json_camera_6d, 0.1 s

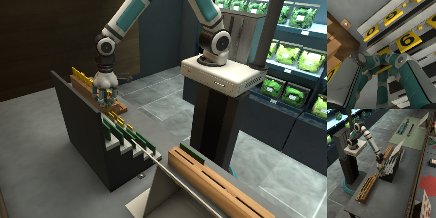R -248 -25 918, -10 86 49, -73 27 -62, 13, tips 0 -10 145, 10 -3 147, 9 15 146, -8 14 147, -10 -3 147. Base. Camera 627, 3 -84 -55
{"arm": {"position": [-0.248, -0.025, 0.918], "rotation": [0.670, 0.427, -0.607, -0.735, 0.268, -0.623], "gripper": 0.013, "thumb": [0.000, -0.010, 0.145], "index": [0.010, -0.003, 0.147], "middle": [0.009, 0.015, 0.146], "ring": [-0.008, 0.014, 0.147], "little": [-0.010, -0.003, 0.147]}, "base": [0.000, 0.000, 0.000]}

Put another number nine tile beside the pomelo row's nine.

{"arm": {"position": [-0.251, -0.019, 0.918], "rotation": [0.671, 0.426, -0.607, -0.733, 0.264, -0.626], "gripper": 0.000, "thumb": [0.000, -0.007, 0.144], "index": [0.006, 0.000, 0.144], "middle": [0.007, 0.011, 0.145], "ring": [-0.006, 0.009, 0.144], "little": [-0.007, 0.001, 0.145]}, "base": [0.000, 0.000, 0.000]}
